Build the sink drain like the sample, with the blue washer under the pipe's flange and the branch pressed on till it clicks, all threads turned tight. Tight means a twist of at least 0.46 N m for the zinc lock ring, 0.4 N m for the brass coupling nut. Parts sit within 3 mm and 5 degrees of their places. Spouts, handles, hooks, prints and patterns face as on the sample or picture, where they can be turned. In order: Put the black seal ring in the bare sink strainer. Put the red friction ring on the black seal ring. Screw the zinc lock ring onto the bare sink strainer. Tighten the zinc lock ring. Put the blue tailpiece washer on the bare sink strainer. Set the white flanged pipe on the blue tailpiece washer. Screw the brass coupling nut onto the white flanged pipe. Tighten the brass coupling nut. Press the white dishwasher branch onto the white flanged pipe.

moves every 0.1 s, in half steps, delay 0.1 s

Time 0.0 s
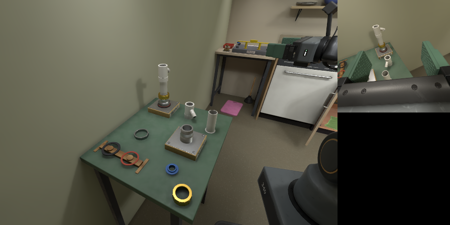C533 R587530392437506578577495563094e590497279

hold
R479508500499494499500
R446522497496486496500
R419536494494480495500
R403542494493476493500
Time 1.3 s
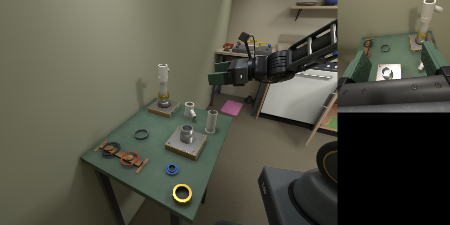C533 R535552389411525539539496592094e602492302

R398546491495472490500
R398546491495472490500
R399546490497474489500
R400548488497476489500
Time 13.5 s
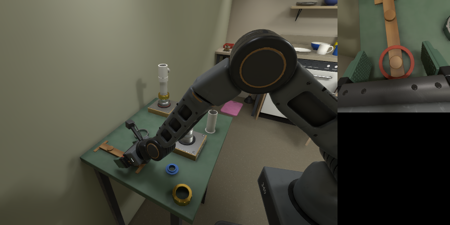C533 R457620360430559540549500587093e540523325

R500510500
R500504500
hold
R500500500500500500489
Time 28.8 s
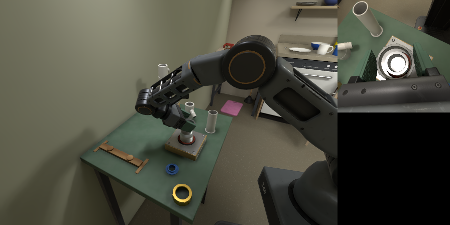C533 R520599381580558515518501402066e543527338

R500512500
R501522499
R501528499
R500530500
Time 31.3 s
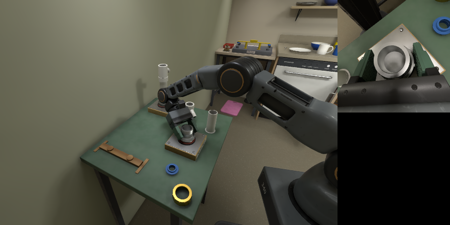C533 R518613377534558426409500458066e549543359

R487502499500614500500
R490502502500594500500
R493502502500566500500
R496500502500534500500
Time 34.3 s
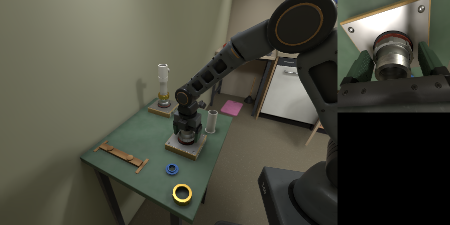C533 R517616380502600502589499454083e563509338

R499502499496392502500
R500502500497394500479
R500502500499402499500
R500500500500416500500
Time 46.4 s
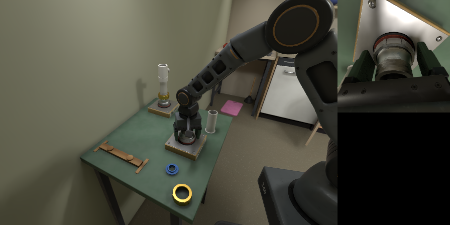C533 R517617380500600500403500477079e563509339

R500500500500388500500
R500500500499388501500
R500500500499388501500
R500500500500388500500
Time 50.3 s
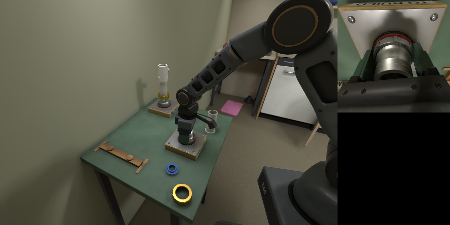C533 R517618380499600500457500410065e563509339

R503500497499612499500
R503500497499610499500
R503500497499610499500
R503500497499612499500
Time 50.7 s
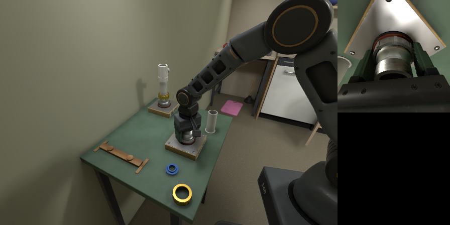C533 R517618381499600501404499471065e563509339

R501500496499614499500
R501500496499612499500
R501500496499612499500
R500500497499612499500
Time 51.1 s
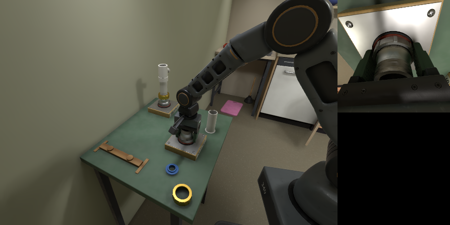C533 R517618381500600501414499552065e563510339

R500500497499612499500
R500500497499612499500
R500500497500612500500
R499500499500608500500
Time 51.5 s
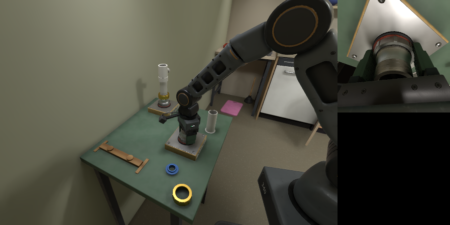C533 R517618380500600501481499598065e563510339

R499500499500590500500
R499500499500564500500
R499500499500534500500
hold
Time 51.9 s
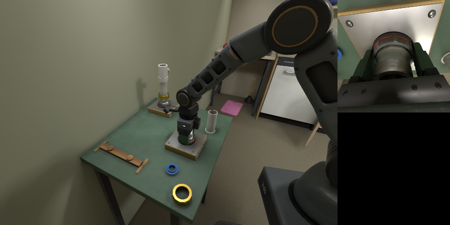C533 R517618380500600500545500589065e563510339

hold
R500500500500498500514
R500500500500494500500
R500500500500478500500
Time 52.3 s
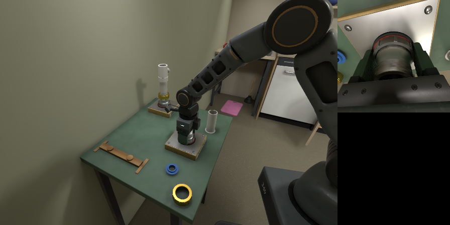C533 R517618380500600500549500587065e563510339

R500500500500456500500
R500500500500428500500
R500500500500406500500
R500498500500396500500
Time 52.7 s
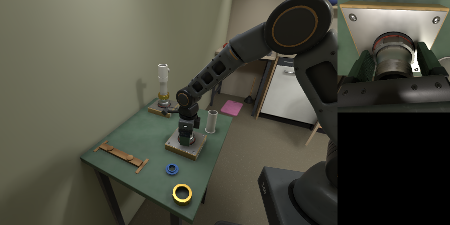C533 R517618380500600500520500598079e563510339

R500498500499396499500
R500500500497396500500
R499502501499396501500
R500500500500394500500
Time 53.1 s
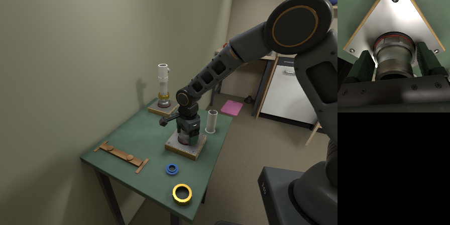C533 R517618380500600500445500584079e563510339

R500500500500394500500
R500500500500396500500
R500500500500396500500
R500500500500396500500
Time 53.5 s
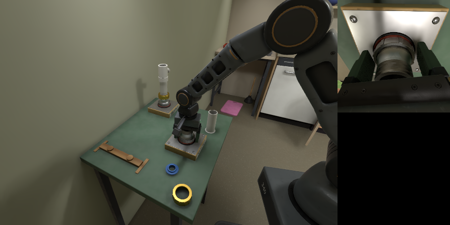C533 R517618380500600500402500520079e563510339

R500500500497396500500
R500500500497394500500
R500500500500398500479
R500500500500416500500
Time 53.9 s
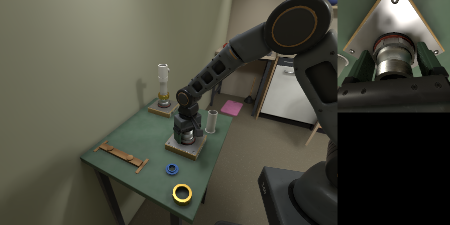C533 R517618380500600500416500445079e563510339

R500500500500440500500
R500500500500468500500
hold
hold
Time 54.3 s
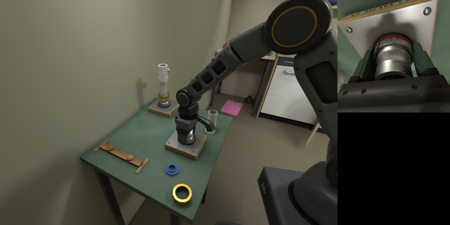C533 R517618380500600500450500413065e563510339

hold
R500500500500500500492
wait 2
R500498500500522500500
R500498500500548500500
R500498500500574500500
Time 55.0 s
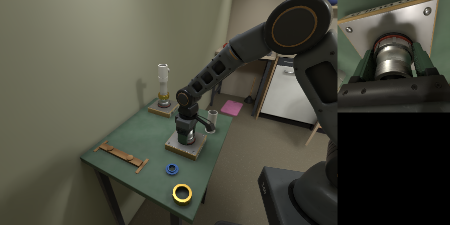C533 R517618380500600500446500416065e563510339

R500498500500594500500
R500498500500602500500
R500498500501604499500
R500498500501606499500
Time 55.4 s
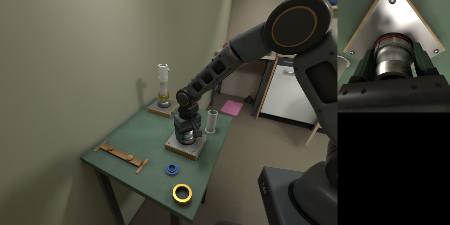C533 R517618380500600500406500465065e563510339

R500498500501606499500
R500498500501608499500
R501498501501604499500
R503498500501578499500
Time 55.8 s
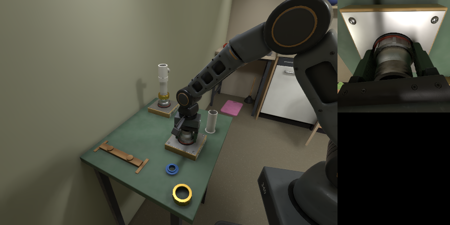C533 R517618380499600500409499541065e563510339

R503498500501554499500
R500500500500496500500
hold
hold
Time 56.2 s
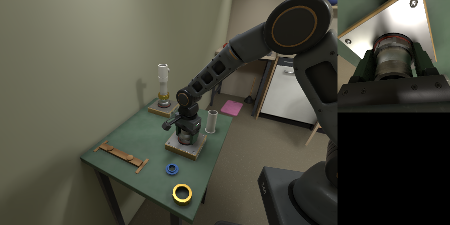C533 R517618380499600500428499569065e563510339

hold
hold
R503500500500510500500
R503500500500522497500
R503500500500522497500
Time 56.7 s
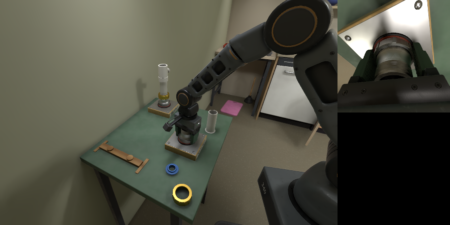C533 R517618380499600500426499567065e563510339

hold
hold
R503500500500502500515
R500500500500496500500
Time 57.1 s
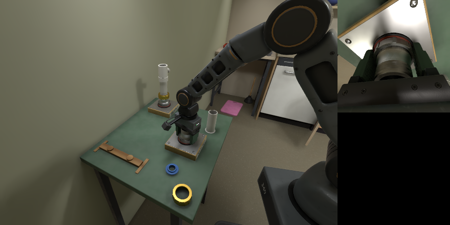C533 R517618380499600500430499572065e563510339

R500500500500494500500
hold
hold
hold
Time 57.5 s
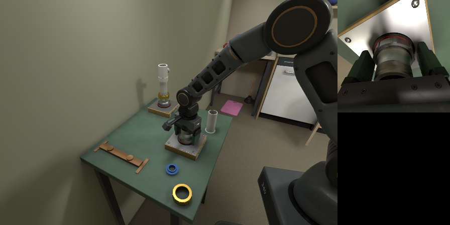C533 R517618380499600500428499570080e563510339

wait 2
R494484495497502503503
R482468487493506507500
R466468475487510515500
R456476465481512521500
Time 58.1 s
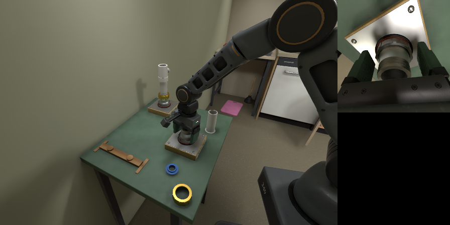C533 R514614378495600497431499572080e564508338

R453484460479516524500
R457488458480518525500
R464490459481522524500
R473490462486524522500
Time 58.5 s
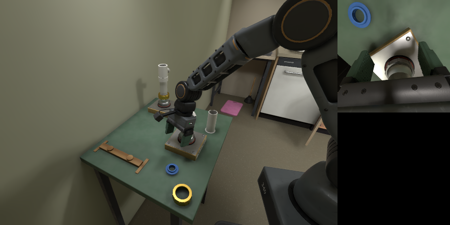C533 R505611370476596484440499580083e564507337

R481492461487528521500
R487492461490530520488
R491492465491530519500
R494492465492530517500
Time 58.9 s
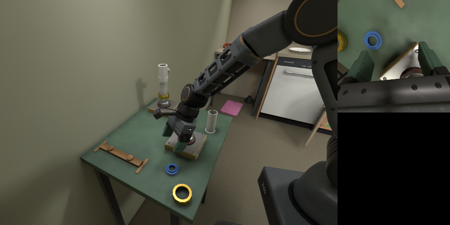C533 R501609361458589483459498591083e567504333

R497494465495530517500
R498494466495532517500
R500498467495532517500
R500504467497532516500
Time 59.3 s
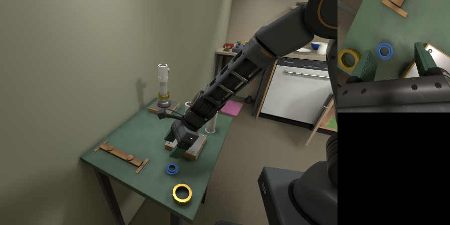C533 R500607354444582490481499598071e570501328

R500512470498530514500
R500522473498526514500
R502530483501520511500
R501536493502512507500
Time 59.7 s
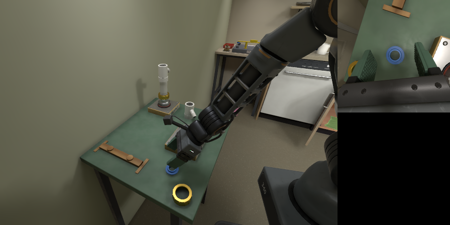C533 R500611347435576502502499600071e570500325

R500532497500506503500
R500516500
hold
hold
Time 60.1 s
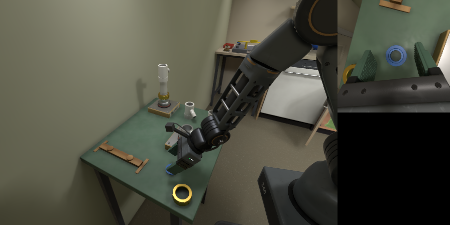C533 R500616347433574505506499600071e565503326

R492510500500500500489
R486522501
R486528501
R492530500500502500500
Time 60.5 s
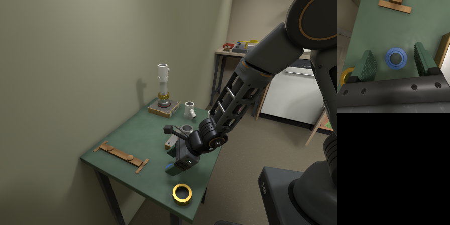C533 R498619347433575505506499600071e562504327

R496526502
R499520501
R500510500
hold
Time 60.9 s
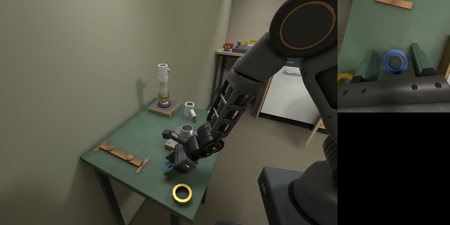C533 R497624347433574505507499600060e558508329

hold
R500500500500500500486
hold
hold
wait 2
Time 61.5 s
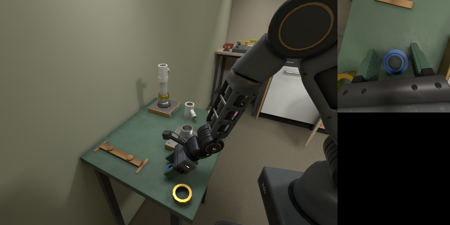C533 R497625347433574505507499600053e557509330

hold
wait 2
R501478501
R503454506
R511430521500498500500
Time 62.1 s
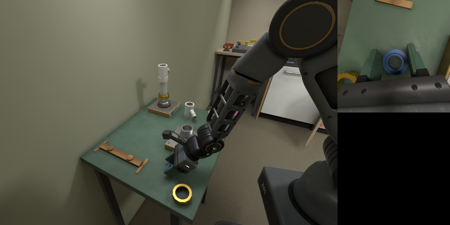C533 R497623347433574505507499600047e559507329

R518418537
R524418557499498501500
R531428571499496501500
R537440579
